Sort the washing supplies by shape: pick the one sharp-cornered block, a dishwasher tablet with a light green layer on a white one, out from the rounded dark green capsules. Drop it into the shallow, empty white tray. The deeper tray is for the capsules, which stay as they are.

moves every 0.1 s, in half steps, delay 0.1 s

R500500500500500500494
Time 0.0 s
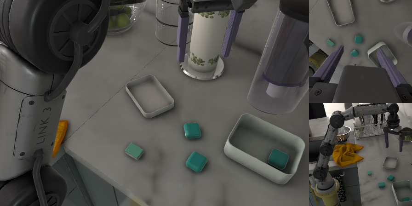C549 R526583354500600500598500519080e480526298

R487510491500494500500
R468524479500482500492
R451536468500474500500
R440546460500468500492
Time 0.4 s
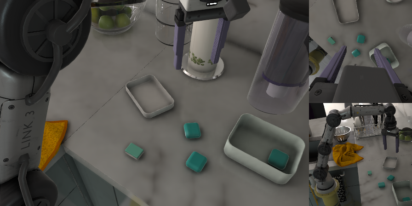C549 R522587351500600500596500527066e478524295

R435552457500464500500
R436556458500462500492
R438560459500464500500
R442564460500464500500
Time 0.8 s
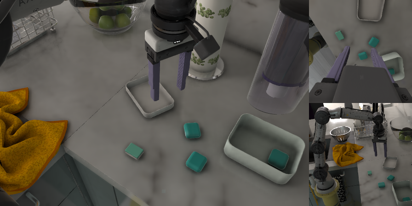C549 R508599342500600500585500553050e468519285

R444568464499464502500
R448570466499464502500
R455572470500464500500
R463574476500466500497
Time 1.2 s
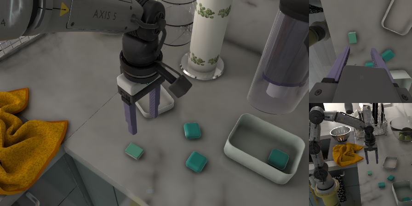C549 R496614334500600500567500574050e462518279

R475562483500476500497
R485544490500486500500
R493526496
R498510499
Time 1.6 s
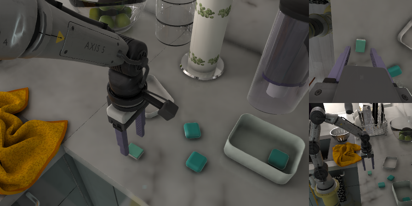C549 R491626331500600500554500584047e462519280

hold
R500500500
hold
R500510500
R502524501500500500493
R502532501
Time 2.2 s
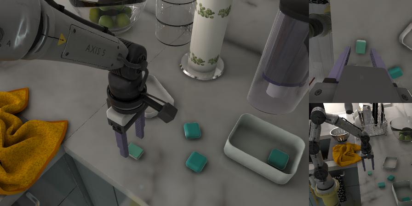C549 R491627331500600500555500584047e462519281

R502530501
R500522500
R501514498500500500494
R500508500
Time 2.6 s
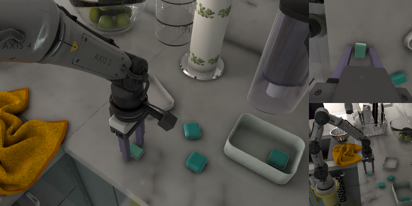C549 R491634331500600500554500584040e465521285

R500504500500500500494
hold
R500500500500500500494
hold
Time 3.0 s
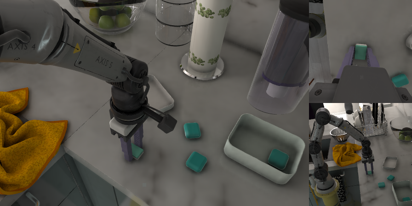C549 R491635331500600500554500584028e465521286

R500500500500500500494
hold
R500486500
R500466500
R504448518
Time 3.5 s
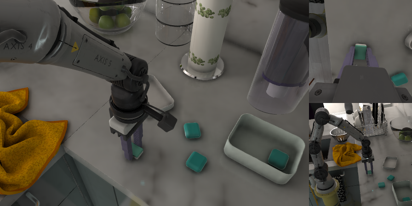C549 R491633331500600500554500584026e465521285

R509440543
R513452570
R515478592
R518496604
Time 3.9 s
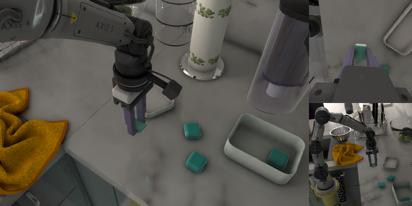C549 R493622342500600499554500584026e464520286

R519502610
R519508602
R517516592
R514518573
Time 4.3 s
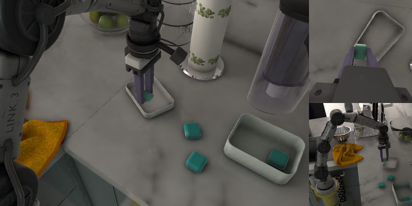C549 R497623365500600499554501584026e470527304

R508518549
R506512528
hold
hold
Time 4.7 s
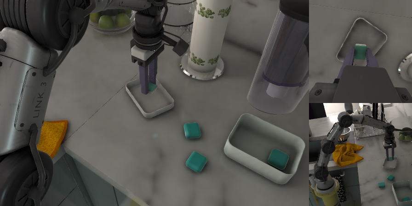C549 R499626375500600499554500584026e473534313

hold
hold
R501514498
R500528496
R500532496
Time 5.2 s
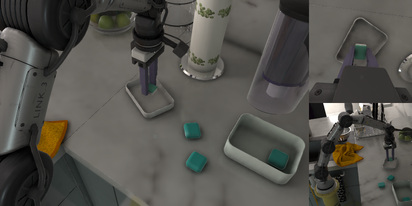C549 R499628374500600500554500584026e473534314

R501526498
R501518498
R500512500
hold
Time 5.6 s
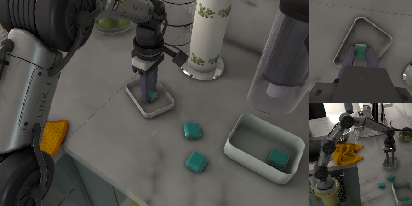C549 R499633374500600500554500584026e474535315

hold
hold
R500498500500500500513
hold
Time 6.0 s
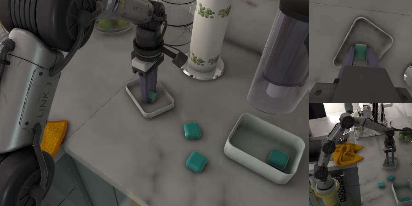C549 R499634374500600500554500584027e474536315

R500500500
hold
R500490500
R500472500
R501450498
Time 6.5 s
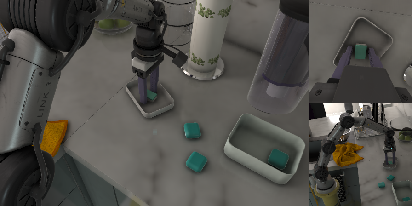C549 R499633374500600500554500584039e474535315

R498432495
R496424491500500500540
R495424488500500500540
R495434488500500500536
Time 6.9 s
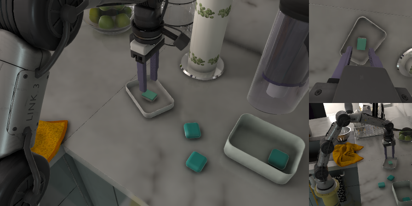C549 R499619373500600500554500584044e472531310

R495450488
R496470491
R499486497
hold
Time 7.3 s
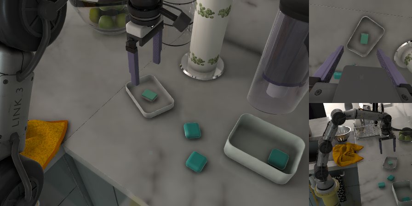C549 R497608370500600500554500584080e470527305

hold
hold
hold
hold
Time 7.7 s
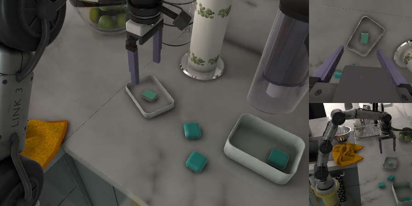C549 R498607370500600500554500584080e470527305

hold
hold
hold
hold
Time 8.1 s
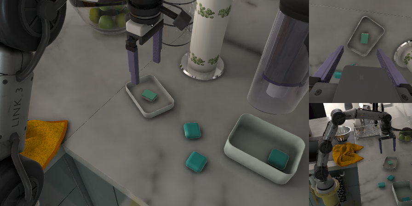C549 R498607370500600500554500584080e470527305

hold
hold
hold
hold
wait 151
done
